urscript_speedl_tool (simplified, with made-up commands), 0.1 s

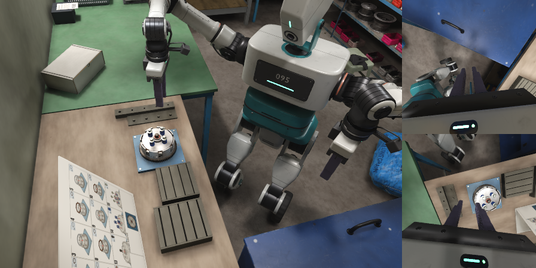R -108 674 764, 0 100 -1, -11 -1 -99, 40. L 382 649 457, 0 100 0, -67 0 -74, 20. Base. Camera 855, 3 74 67, 100 -5 0

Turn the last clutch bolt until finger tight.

right: speedl(in_tool([-0.005, -0.026, -0.003, 0.00, 0.00, 0.00]), a=5)
right: rq_move(176)
left: speedl(in_tool([0.000, 0.000, 0.000, 0.00, 0.00, 0.00]), a=5)
left: rq_move(215)
set_base([0.000, 0.000, 0.00])
